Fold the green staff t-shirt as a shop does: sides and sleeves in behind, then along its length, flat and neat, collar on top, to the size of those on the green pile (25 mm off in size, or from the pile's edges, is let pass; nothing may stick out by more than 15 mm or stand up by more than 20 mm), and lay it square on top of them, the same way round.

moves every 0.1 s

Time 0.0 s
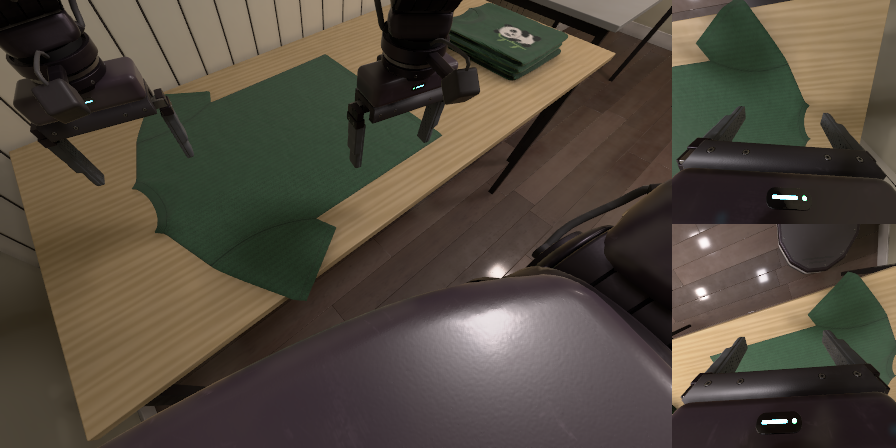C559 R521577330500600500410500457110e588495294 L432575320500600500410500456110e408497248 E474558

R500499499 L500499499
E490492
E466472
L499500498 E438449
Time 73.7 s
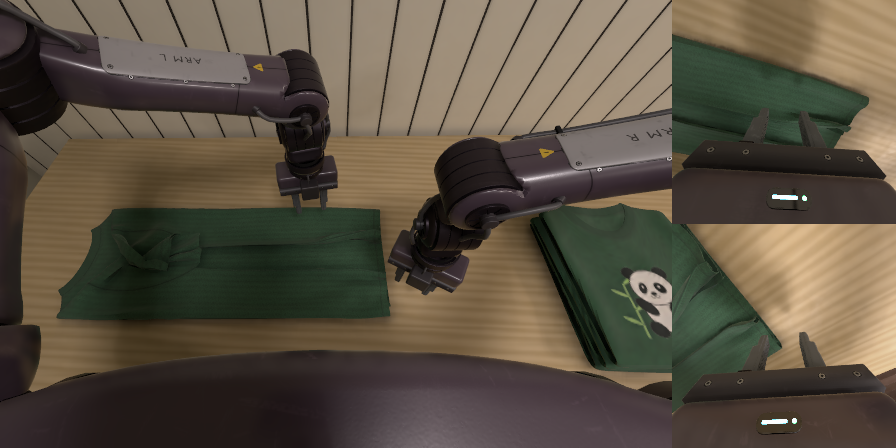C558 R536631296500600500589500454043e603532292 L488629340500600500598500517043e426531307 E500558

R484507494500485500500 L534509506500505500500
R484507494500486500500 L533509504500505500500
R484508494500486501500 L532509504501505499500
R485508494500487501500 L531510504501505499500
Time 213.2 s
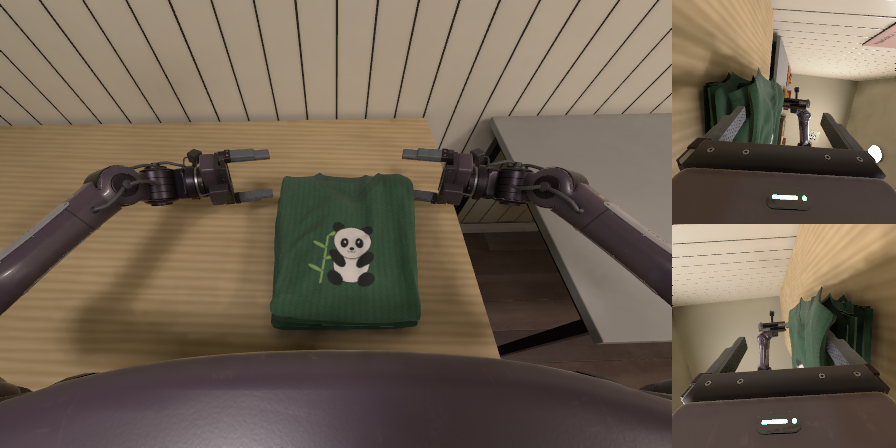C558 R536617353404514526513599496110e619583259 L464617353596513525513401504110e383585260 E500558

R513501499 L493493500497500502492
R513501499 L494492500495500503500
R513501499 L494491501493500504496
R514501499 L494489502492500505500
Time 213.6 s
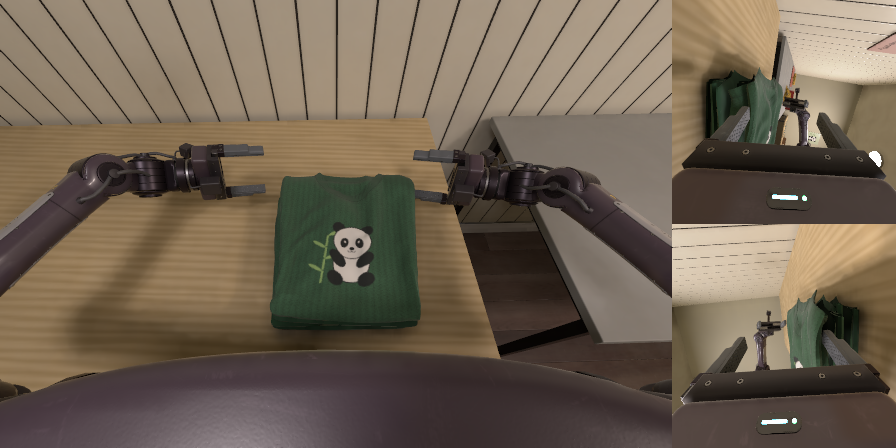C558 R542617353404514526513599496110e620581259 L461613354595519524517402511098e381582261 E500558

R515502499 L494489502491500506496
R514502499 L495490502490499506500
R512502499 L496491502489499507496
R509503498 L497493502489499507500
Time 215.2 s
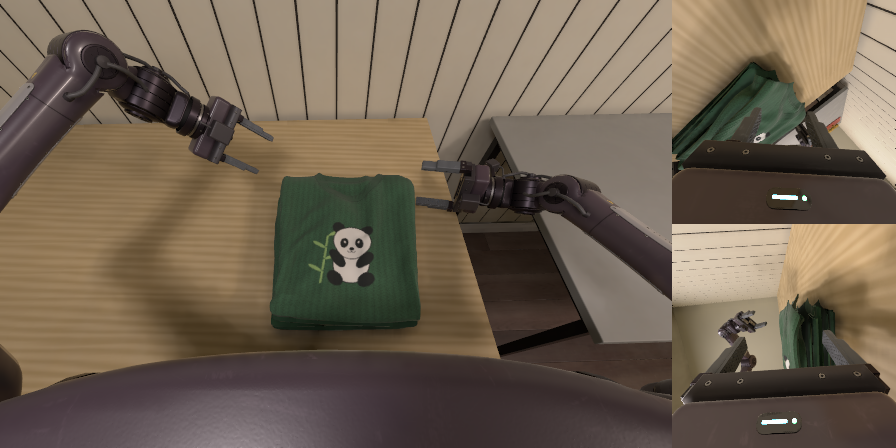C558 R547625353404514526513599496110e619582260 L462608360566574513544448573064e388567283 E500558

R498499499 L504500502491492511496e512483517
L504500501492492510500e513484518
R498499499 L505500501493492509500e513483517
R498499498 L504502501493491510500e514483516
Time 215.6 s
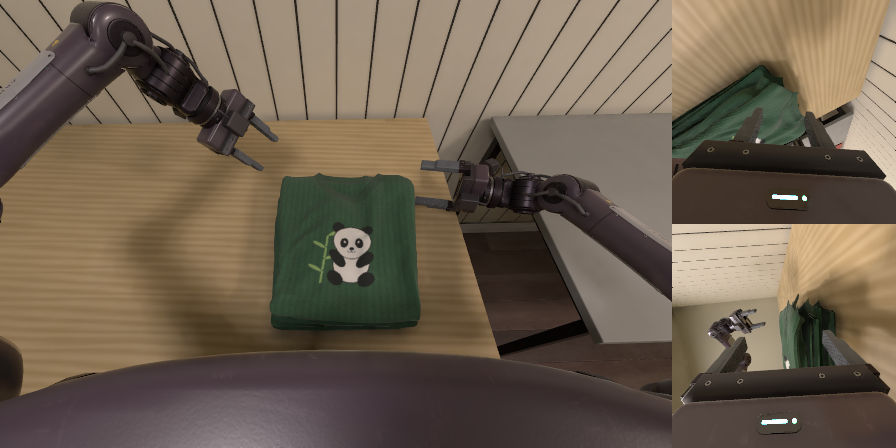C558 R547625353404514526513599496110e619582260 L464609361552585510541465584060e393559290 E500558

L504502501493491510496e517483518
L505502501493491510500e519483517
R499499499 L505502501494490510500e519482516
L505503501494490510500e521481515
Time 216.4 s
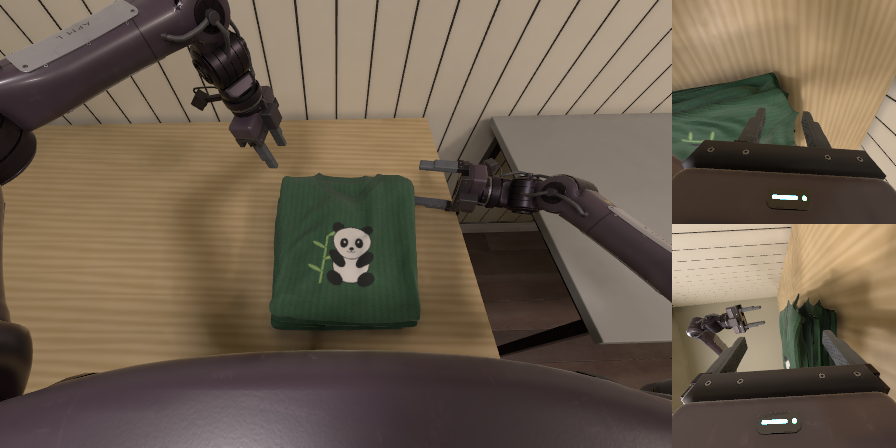C558 R546625353404514526513599496110e619582260 L469612363520598505519491598052e409545302 E500558

R498499498 L504504500496491509496e527486511
L504503500497491508500e526486509
L504503500498492508500e525486507
L503503500499494507500e523491506
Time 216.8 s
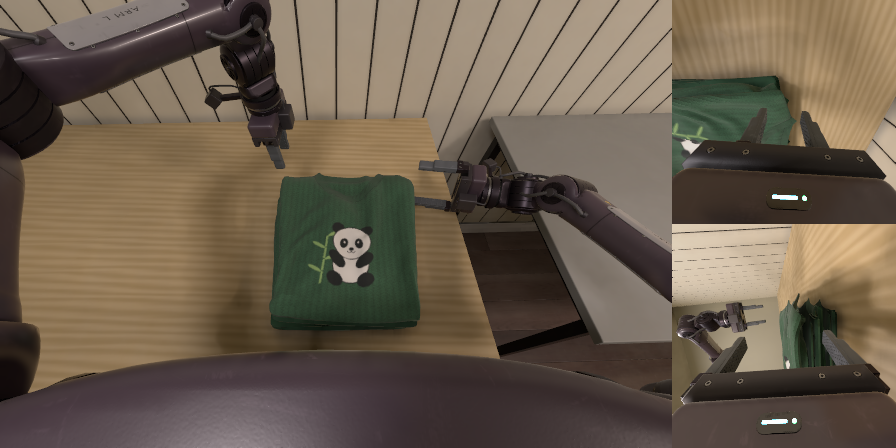C558 R546625353404513526513599496110e619582260 L471614364507600502506498600048e420538306 E500558

L502502500499495505496
L500501499499496503500e514495503
R498499499 L500500499500498502500
L499500498500499501500
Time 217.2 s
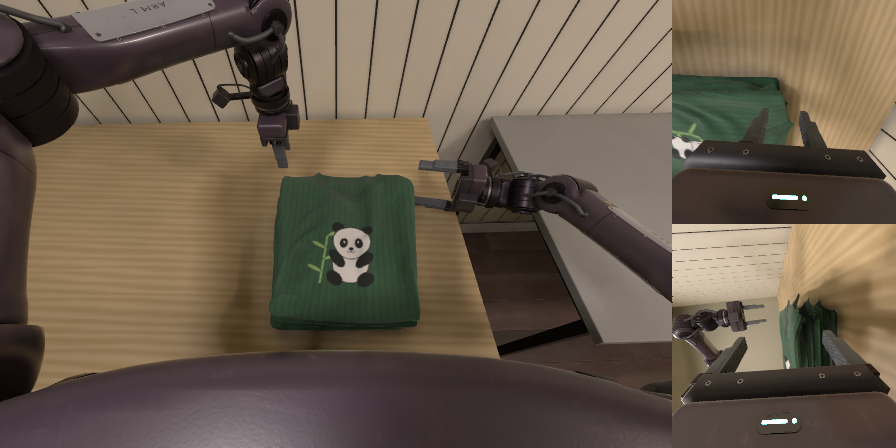C558 R546624353404513526513599496110e618582260 L472615364501600501500499600044e425535307 E500558

hold
hold
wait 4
R498498498 L498500498
hold
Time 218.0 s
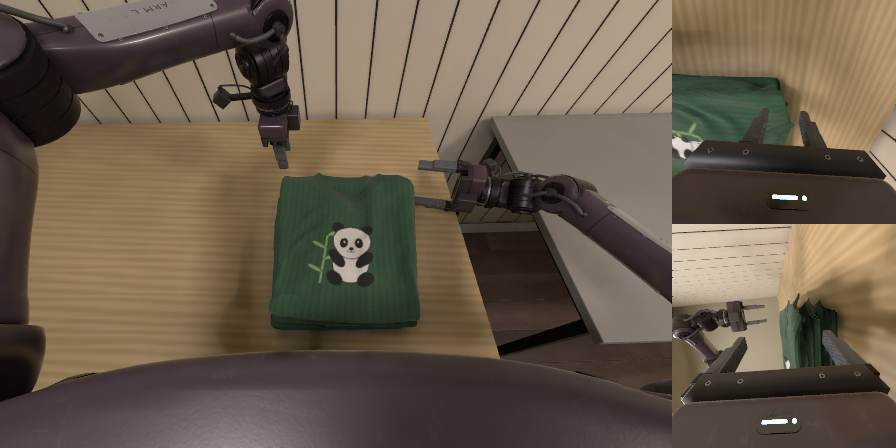C558 R545624352404513526513599496110e618582260 L471615364501600501500499600044e425535307 E500558

hold
hold
R498499498
R496499497
R494499496 L499499499
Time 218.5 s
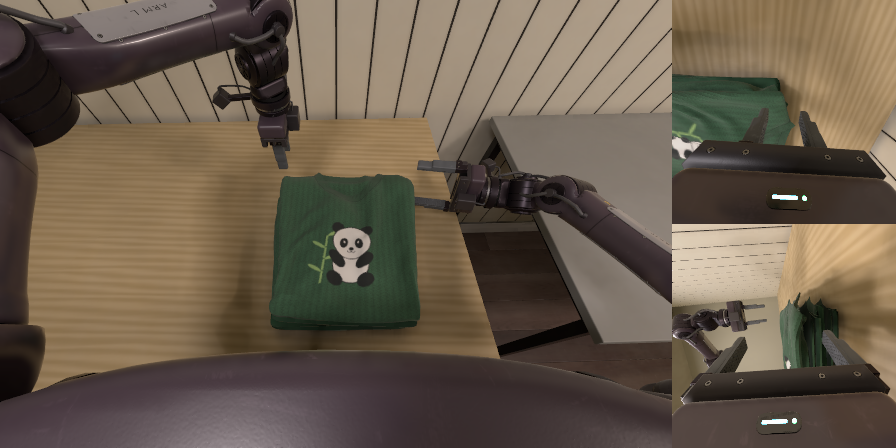C558 R545624352404514526513599496110e619582259 L471615364501600501500499600044e425536307 E500558

R492498496
R491498497
R492498497500501499500
R493499498
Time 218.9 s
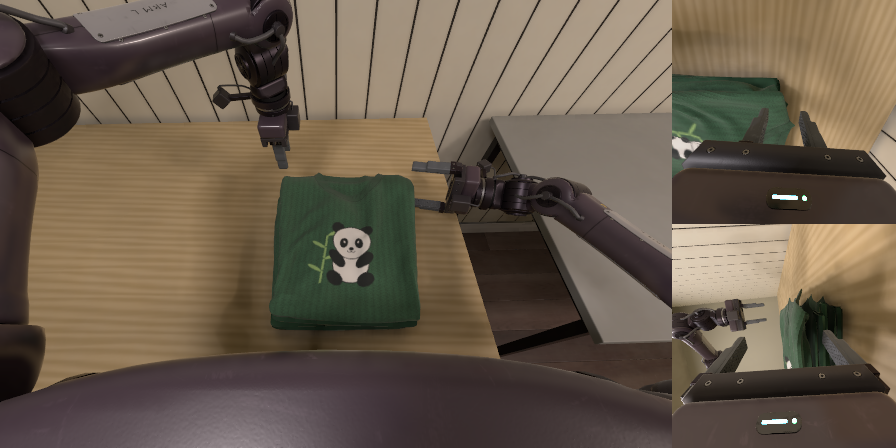C558 R542624351405514526514599496110e619583258 L471615364501600501500499600044e425535307 E500558

R494499498500500500500
R493499498
R492499498
R493499499
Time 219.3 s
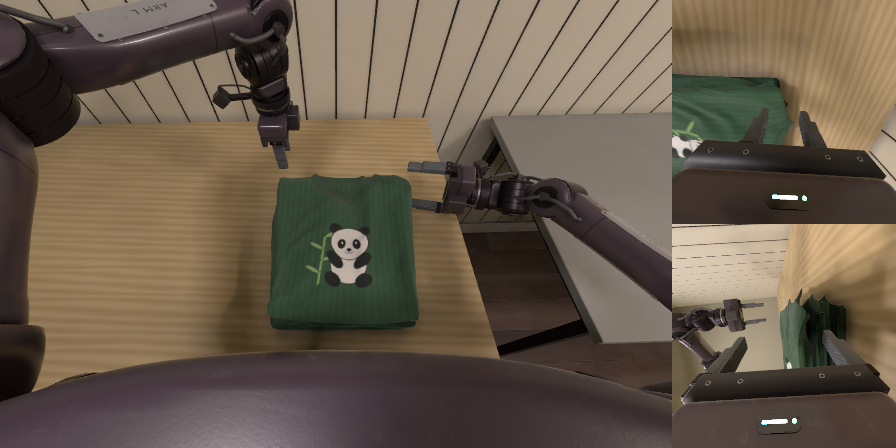C558 R539624351405514526514599496110e618584258 L471615364501600501500499600044e425535307 E500558

R493499499
R493499498
R494499498
R495499499
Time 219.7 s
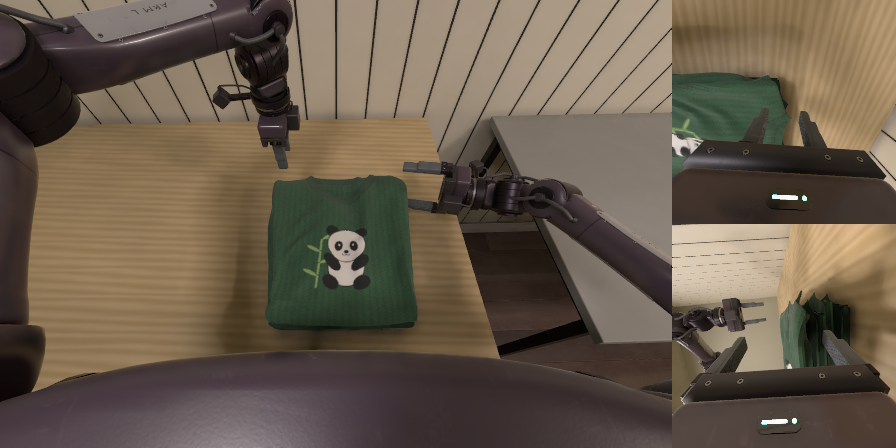C558 R537624351405514526514599496110e618584259 L471615364501600501500499600044e425535307 E500558

R495499499
R495499499
R496499499
R497499499
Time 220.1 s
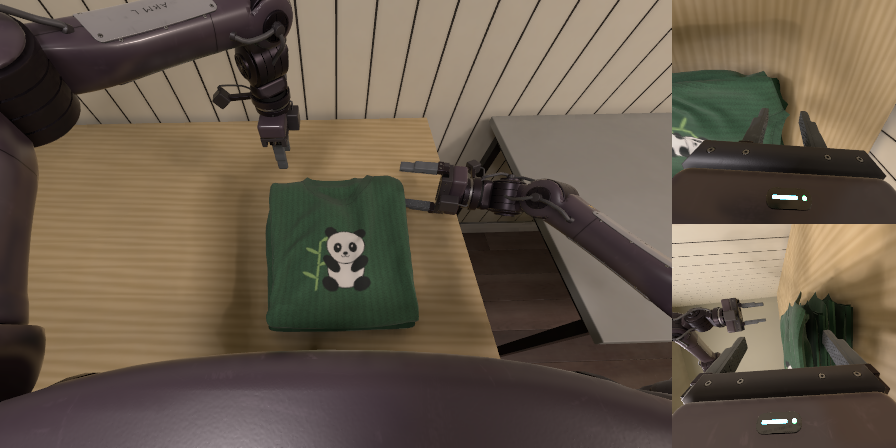C558 R536624351405514526514599496110e617585259 L471615364501600501500499600044e425535307 E500558

R496499499
hold
hold
hold
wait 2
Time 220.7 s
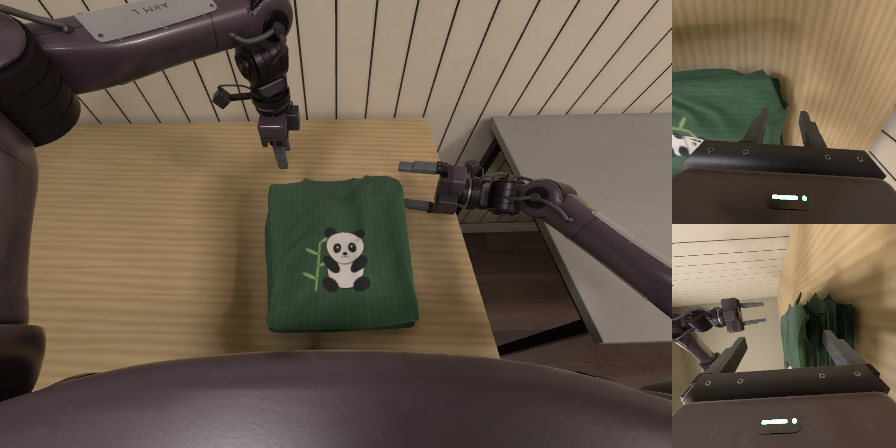C558 R535624351405514526514599496110e617585259 L471615364501600501500499600044e425535307 E500558

R501499498 Le505497501
R504498499501500499500
R509497499502500498500 Le505494500
R512496499502500497500
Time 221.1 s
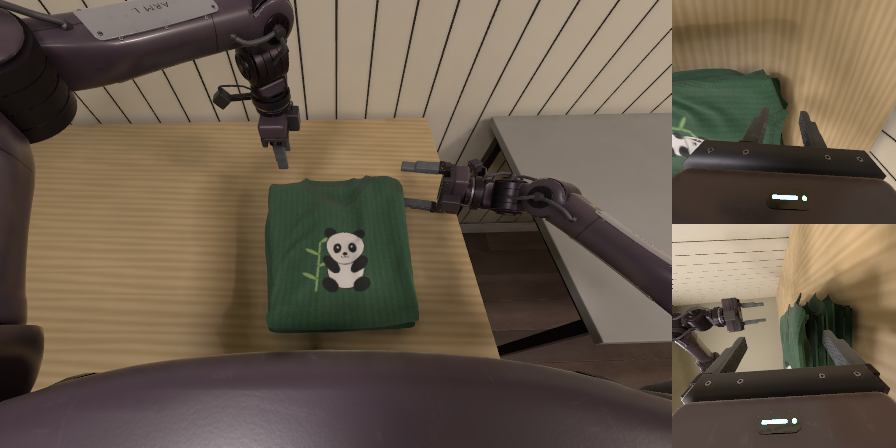C558 R537623351405515526515599497110e618584259 L472615364501600501500499600044e425533307 E500558

R512496499503499496500
R511496499503499496495 Le505497501
R510495499503500495500 L498500499500500500500
R508494499505499494490 Le505495500
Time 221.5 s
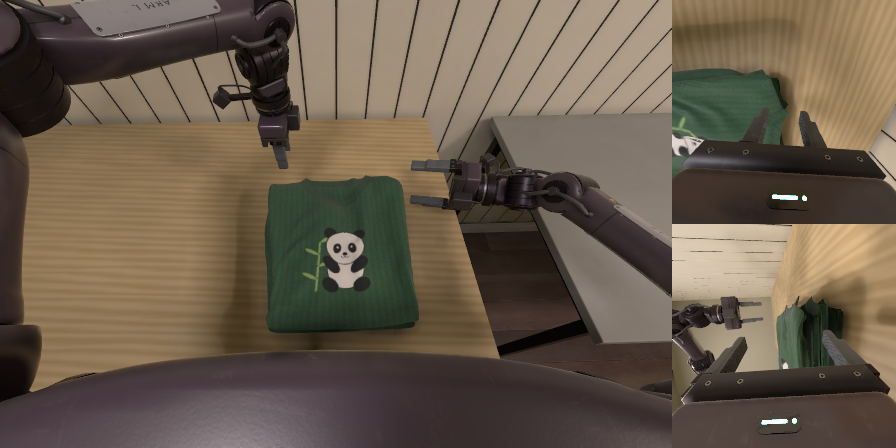C558 R542622351406520526521598502110e620580258 L471615364501600500500500600044e426532306 E500558

R507493499506498492500
R507492500507498490485 L499499498e506494500
R508491500508498489500
R508490500509497489495
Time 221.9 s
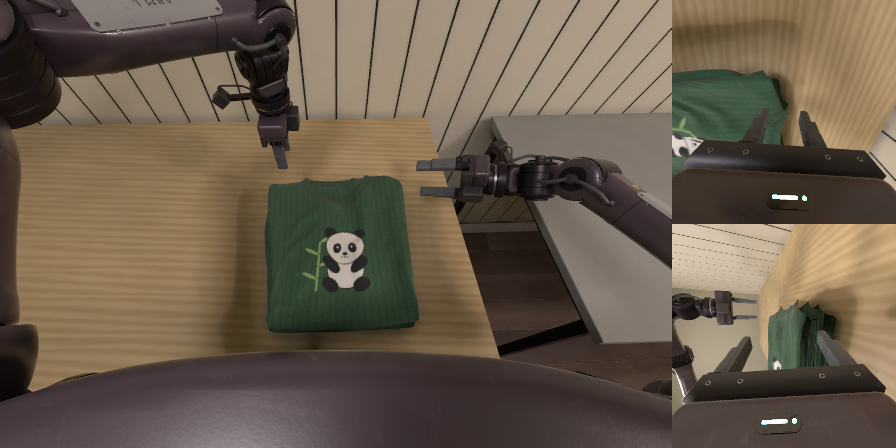C558 R546619352408530526535593513095e623574258 L471615364500600500500500600044e426529306 E500558

R508491500509496488500 L499500498e506497501
R506491500509496487495 Le506495500
R505491500510495486500
R505492500510494486495 L498500498500500501500
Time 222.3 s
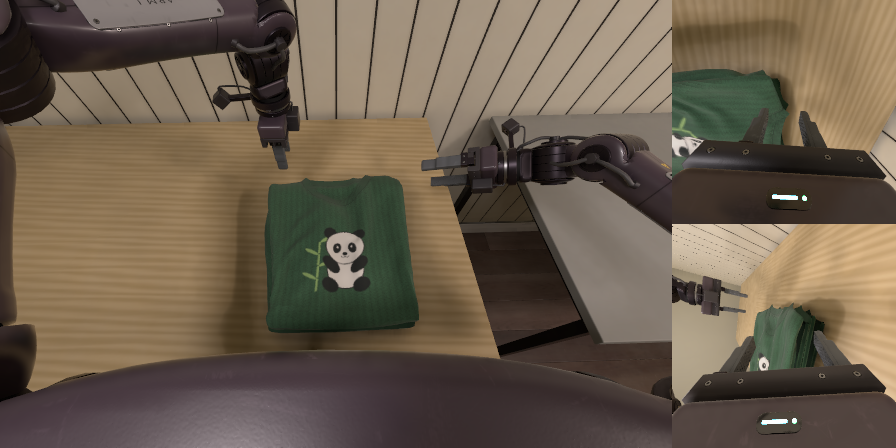C558 R550615352414544526550582528085e624569259 L471615364500600500500500600044e427527306 E500558

R504493501509494487500 L498499498e506498501
R502495501508494488496 Le505498501
R500495500507494488500
R499496500507494488495 L499500498
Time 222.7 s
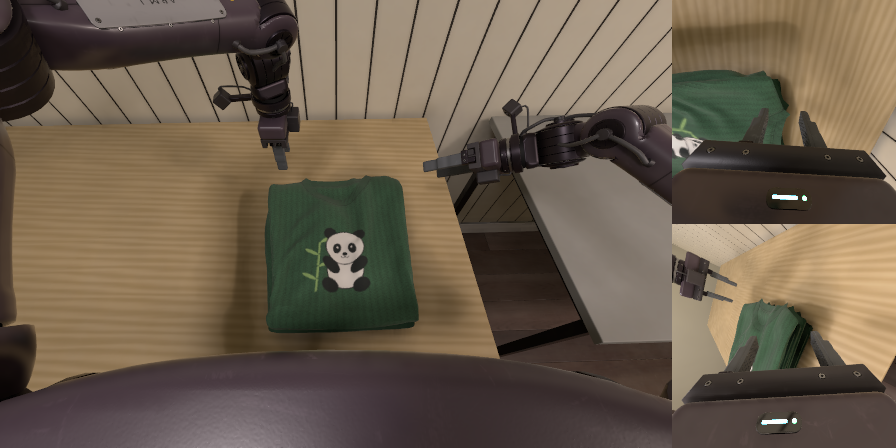C558 R551613353421557524561566543076e624565261 L471615364499600500500500600044e427527305 E500558

R497497502507493488500
R496497502507492488496 L498500498
R495497502506492488500 L498501498
R495497502506492487496 L498501498
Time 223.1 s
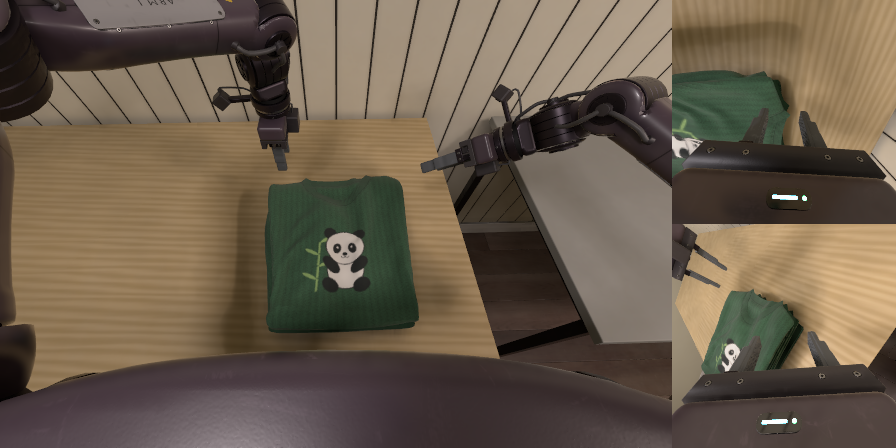C558 R550612354430568522566550556067e622564267 L471616363500600500500500600044e427527305 E500558

R494498502506491487500 L498501498
R493497503506491488496 L498501497
R493498503505491488500 L498502497
R492498503504490488495 L498502497
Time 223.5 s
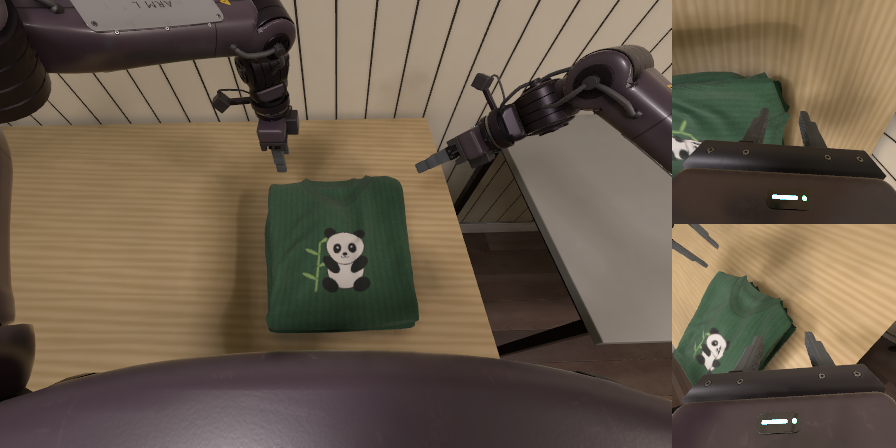C558 R548612356441578520565531569059e619562274 L471617363500600500500500600044e426527305 E500558

R492499502504490489500 L498502497
R492499502504490489496e488487520 L498502497
R493499502503490489500e488481519 L498502496
R493499503503490489500e486483519 L498502496
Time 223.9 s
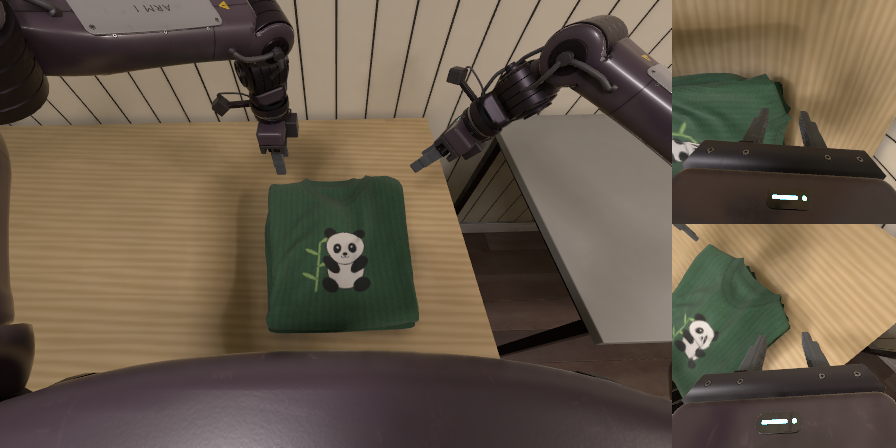C558 R545611357452586516557517580050e614557282 L470618362499600500500500600044e425527305 E500558

R493501502503490489500e485485519 L497502497
R492501502502490490500e484482519 L497502497500500500497
R491502502501489490500e481483521 L498503496
R491503502501488489496e479484521 L498502497
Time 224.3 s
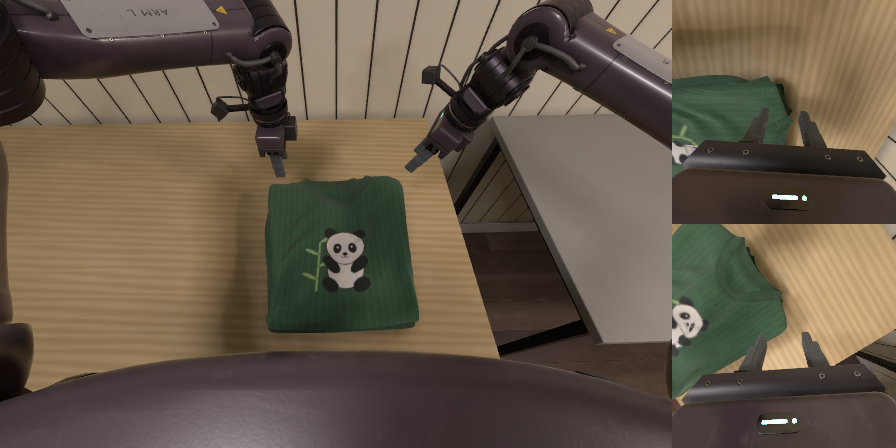C558 R542612359464593512545506589050e608549290 L470619361499600500500500600044e424528305 E500558

R490505502501488488500e477481520 L498502497
R490505503501488488495e473481520 L498502497
R490505503500488489500e471482519 L498502497
R490506502499488490496e470482517 L498502497
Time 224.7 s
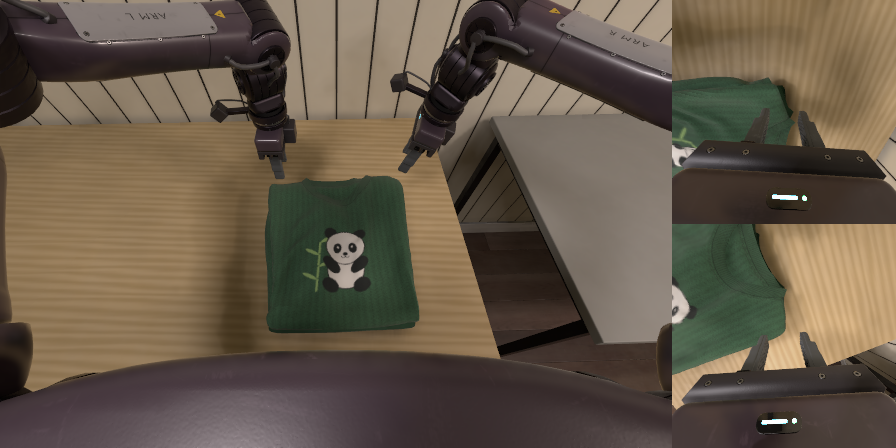C558 R538615361479598507528499596045e597541297 L469620360499600500500500600041e424528305 E500558

R491506502499488490500e468484516 L498502497
R491505502499489491500e468485514 L498502497
R491505501499490492500e468486512
R492504501499491493500e469488510 L499501498
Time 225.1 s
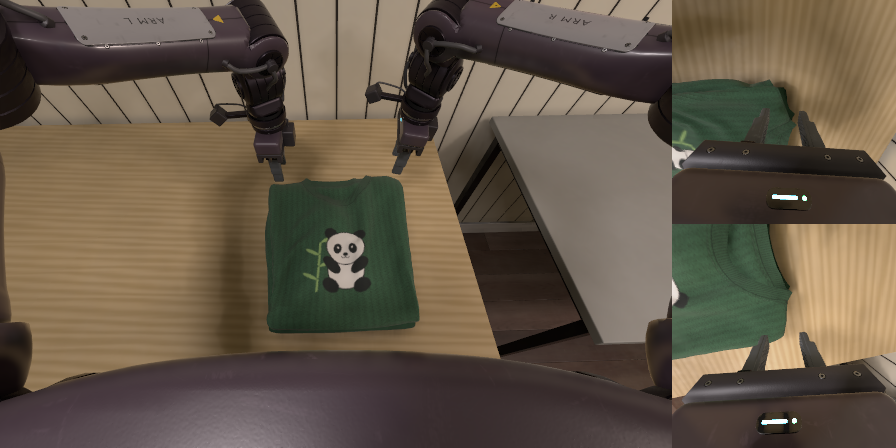C558 R534618362492600502511498599044e585534303 L469621360500600500500500600041e423529305 E500558

R494504501499492494500e473492508
R495503501499494495496e476496507 L499500498
R497502500499496497500e481496505
R498501499499497498500 L500500498
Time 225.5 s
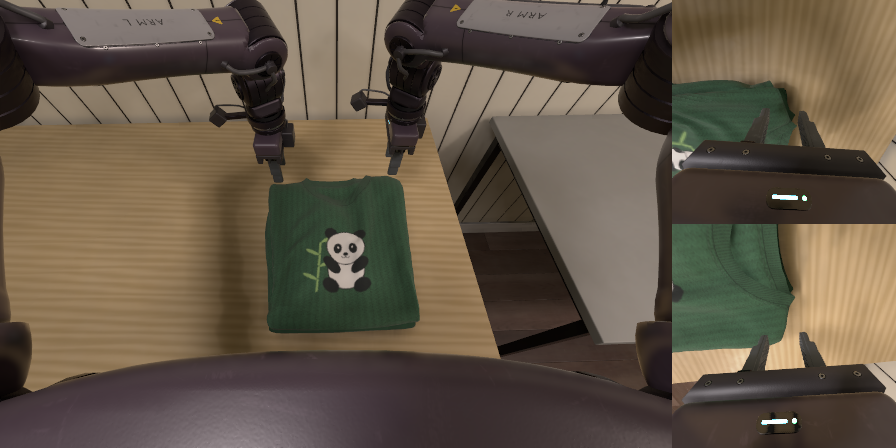C558 R532620363499600500501500600044e576530305 L468622359500600500500500600041e423529304 E500558

hold
hold
hold
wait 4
R501500498
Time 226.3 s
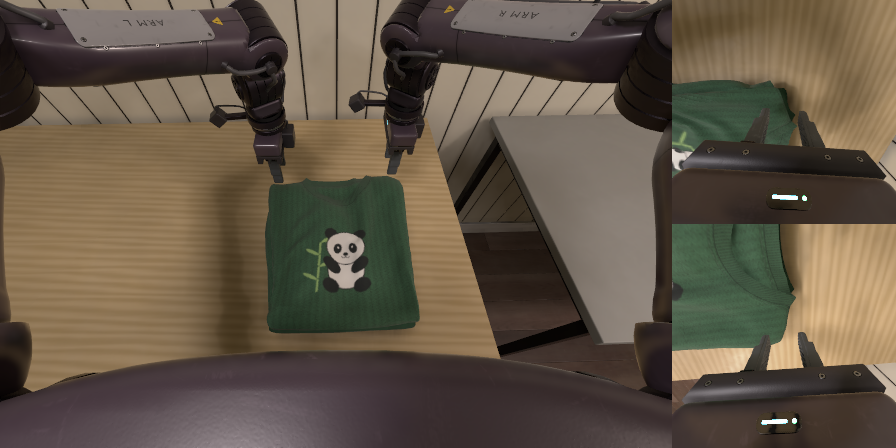C558 R531620363500600500500500600040e575530305 L468622359500600500500500600041e423529305 E500558

hold
L501499499
hold
hold
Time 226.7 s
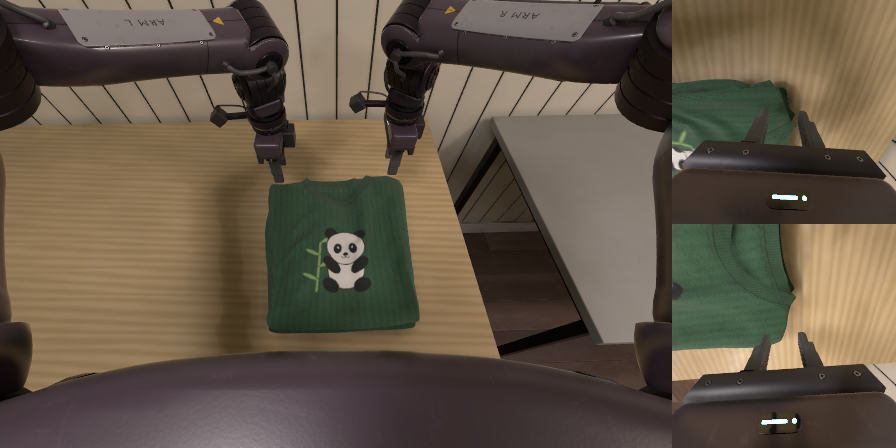C558 R532620363500600500500500600040e575530305 L469622359500600500500500600041e423529305 E500558

R500501499 L499500498
R500502499 L499501498
R500504499 L500503499
R499505498 L500505499
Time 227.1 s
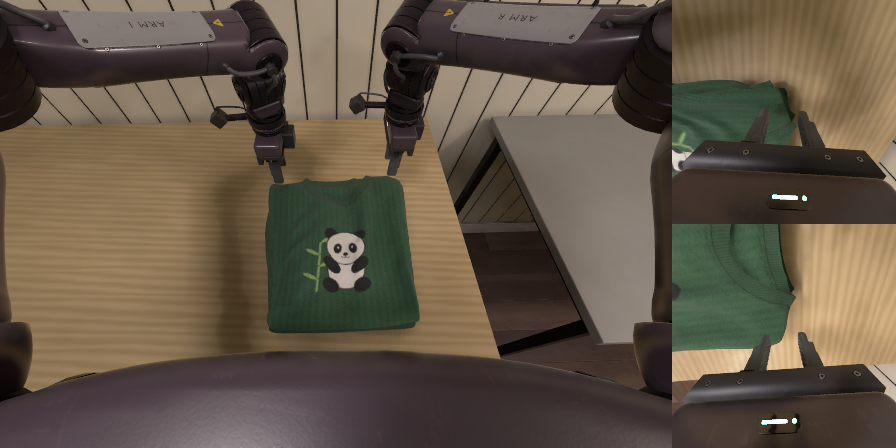C558 R532621363500600500500500600040e575531306 L469623359500600500500500600041e423530305 E500558

R499507498 L500507499
R500508499 L500507498
R500509499 L500508498
R499510499 L500509499500500499500
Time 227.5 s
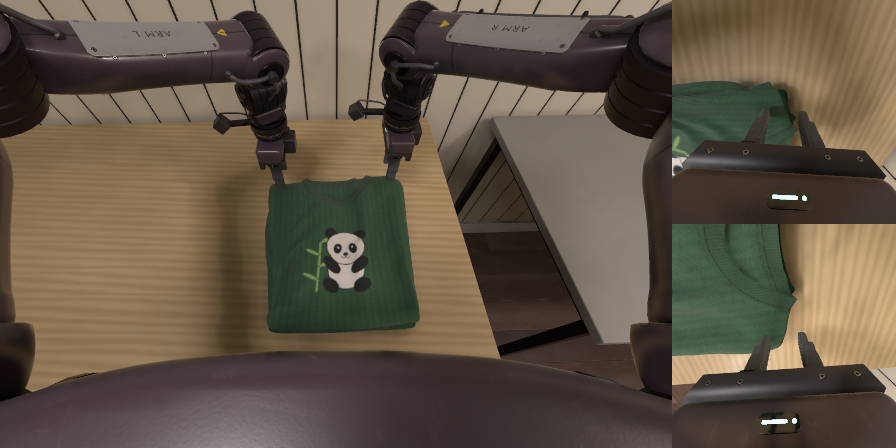C558 R531625363500600500500500600040e575533306 L469626359499600500500500600041e423531305 E500558

R499511499 L500509499
R499510499 L500508499
R499509498 L500508499
R500509498 L501507499
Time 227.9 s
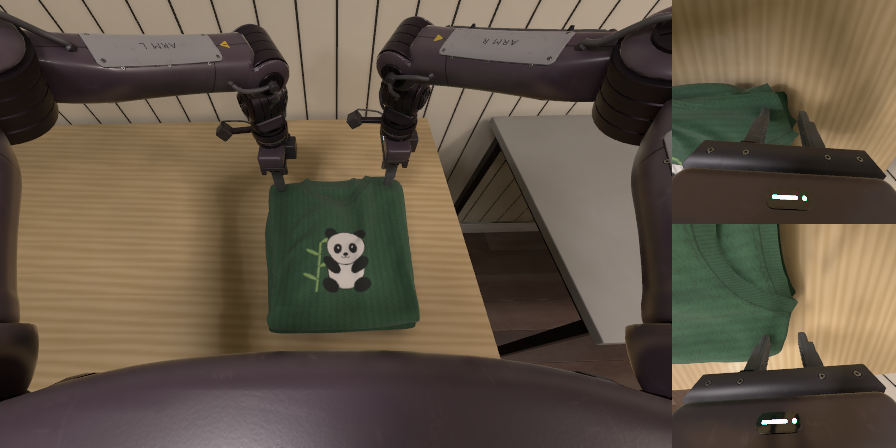C558 R531630363500600500500500600040e574535307 L469630359500600500500500600041e423534306 E500558

R500508499 L501506498
R499506499 L500505498
R499504499 L500504499
R500502499 L500503499
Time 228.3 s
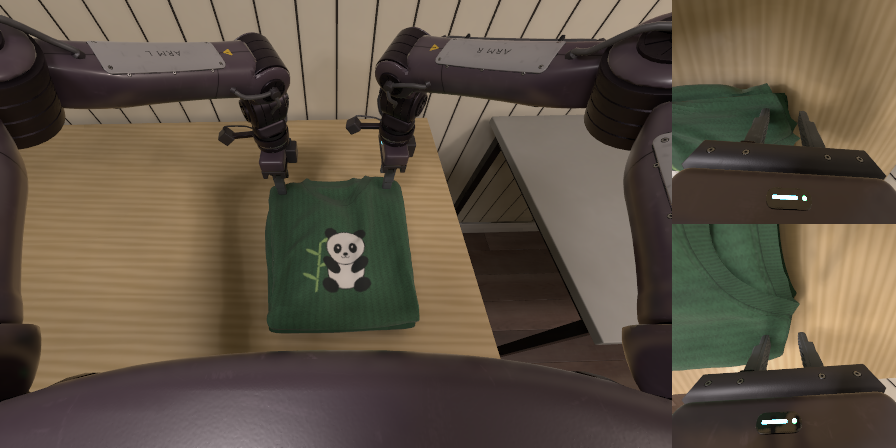C558 R531633363500600500500500600040e573537307 L469633360500600500500500600041e423535306 E500558

hold
hold
hold
hold
R500501498501500500500
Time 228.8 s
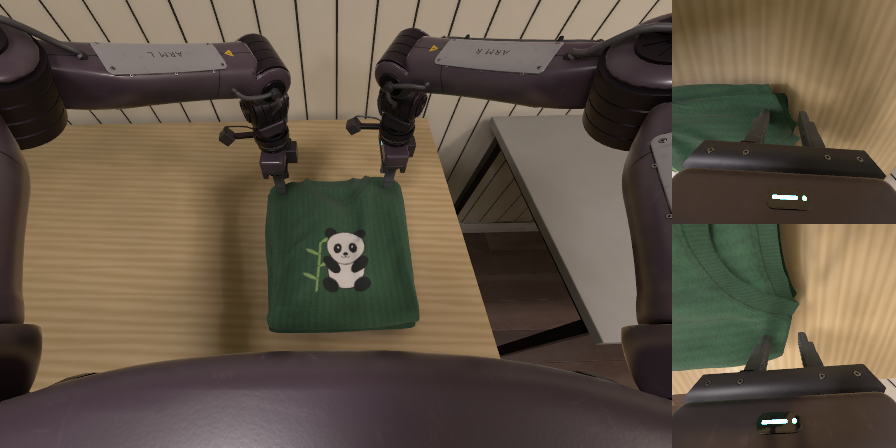C558 R531633363500600500500500600040e573537308 L469633360500600500500500600041e423536307 E500558

L500500499500500500500
R500501499
L500501499
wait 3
R500502499
hold
hold
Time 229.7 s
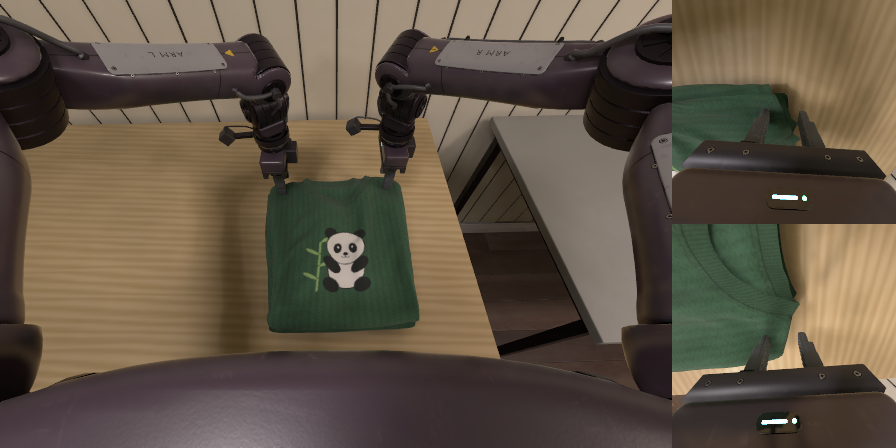C558 R531633363500600500500500600040e573537308 L469633360500600500500500600041e424536307 E500558

hold
R500501499500500500496 L500500499500500500495
hold
R500502499 L500501499
hold
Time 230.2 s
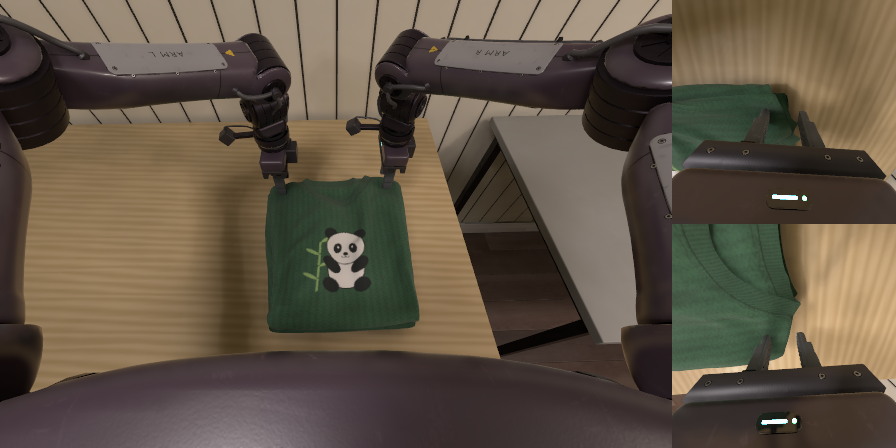C558 R531633363500600499500501600036e573537308 L469633360500600499500501600040e424536307 E500558

hold
hold
R500502499501500500496 L500501500501501500496
L500501499
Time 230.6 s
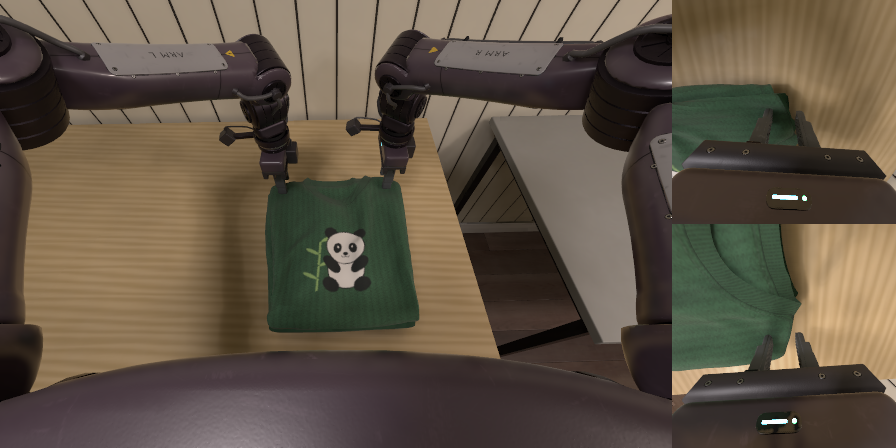C558 R531633363500600500500500600032e573537308 L469633360500600499501501600032e424536307 E500558

R500501498501500500496 L500500498501500500496
L500501498
R500502498500500500494 L499501498500500500495
R500502497 L500500497
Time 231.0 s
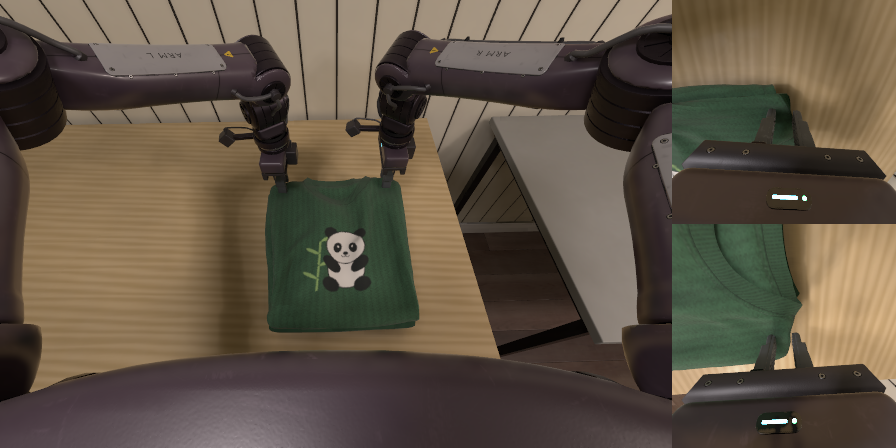C558 R531633362500600499500501600022e573537308 L469633359500600499500501600024e423536307 E500558

R500501497501500500497 L500501497500500500496
R500501496 L499501496
R500501496500500500495 L499501497501500500495
R500501496 L500501497
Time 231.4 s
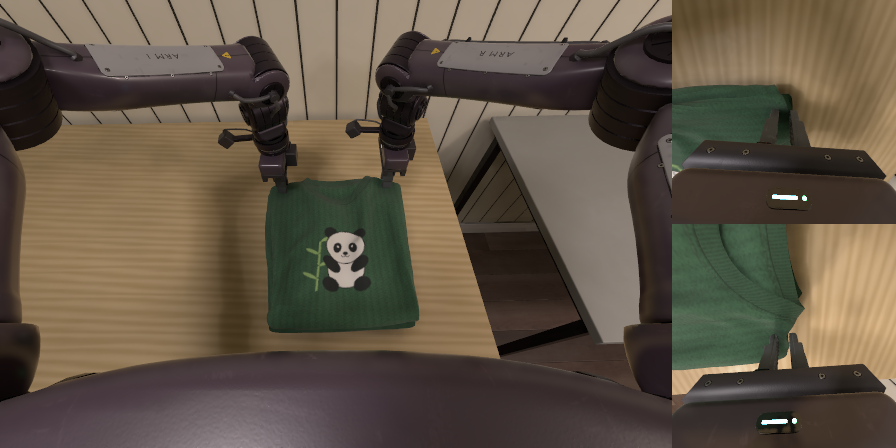C558 R530633361500600500500500600015e574537307 L469633358500600500500500600015e422536306 E500558

R500502497501500500496 L500501497500500500496
R500502496 L499501496500500500500
R500501496500500500497 L499501496500500500497
R500501496 L500501496
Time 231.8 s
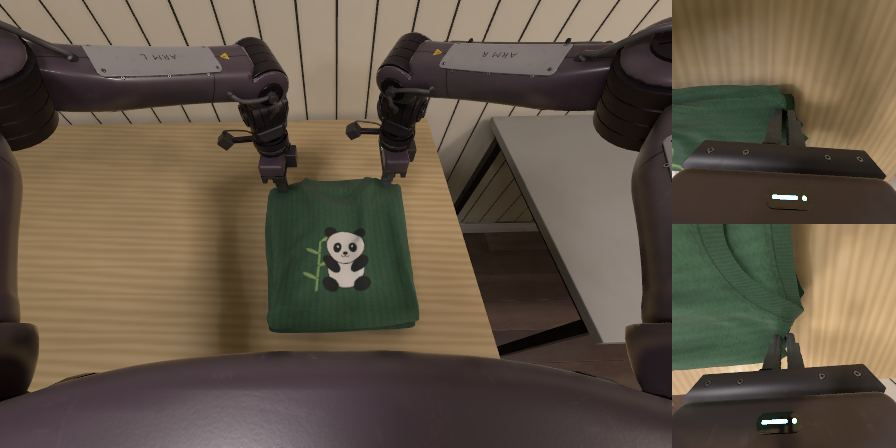C558 R530633360500600500500500600007e575537307 L469633357501600499500501600006e421535306 E500558

R500501496500500500495 L500501497500500500495
R500502496 L499501496
R500502496 L499501496
R500501495 L499501496
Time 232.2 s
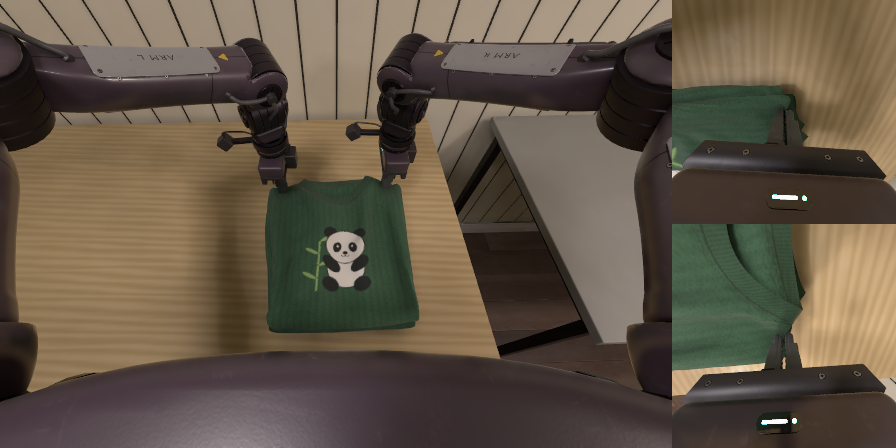C558 R530633360500600500500500600004e576537307 L469633356501600500500500600002e421535306 E500558

R500501495 L500501496
R500502496 L500501496
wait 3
R500501497
hold
hold
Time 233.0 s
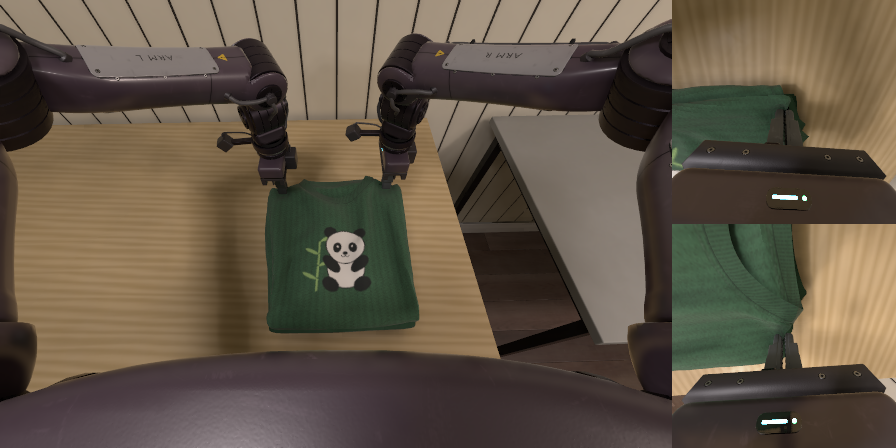C558 R530633359500600501500499600004e577537306 L469633355501600500500500600002e420535305 E500558

R500500496 L499500497
R500499496 L499499496
R500496496 L500496495
R500493495 L500493496
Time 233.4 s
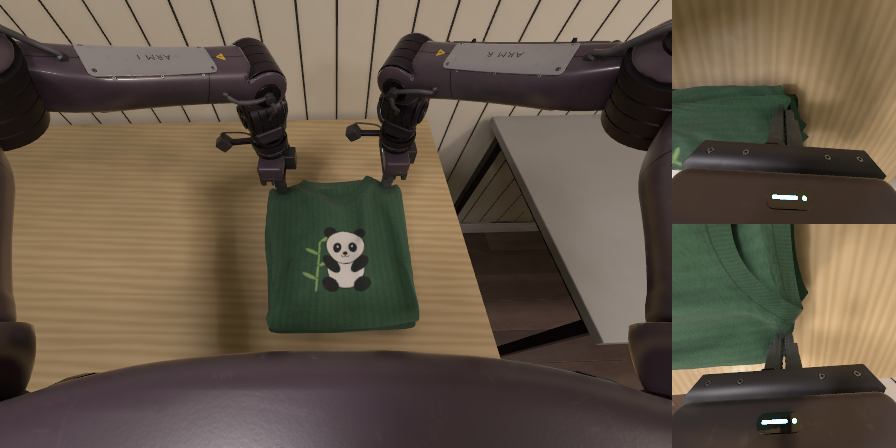C558 R530633358500600500500500600004e577536306 L469632354501600499500501600002e420535305 E500558

R500490495 L500490496
R500489495 L500489495
R500488494 L500487495
R500487494 L500487494
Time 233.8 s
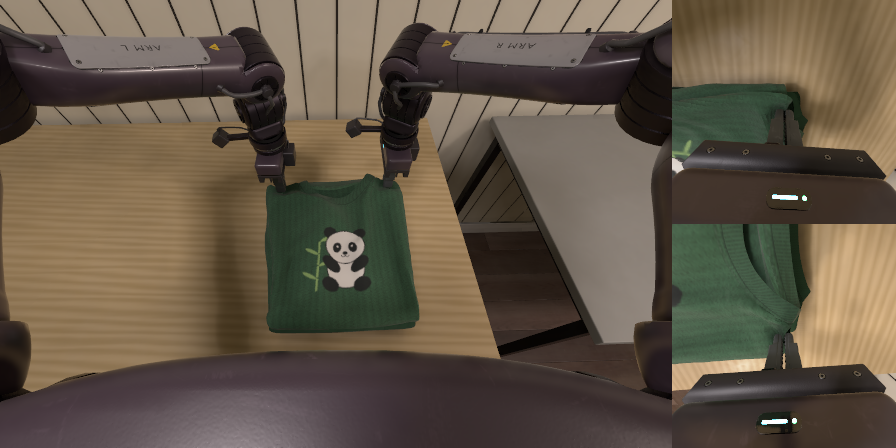C558 R530628356500600500500500600004e579534305 L469628353501600499500501600002e418533304 E500558

R500485494 L500486494501500501500
R499486494 L500486495
R500486494 L501486495
R500486494499501500500e498491498 L500487494
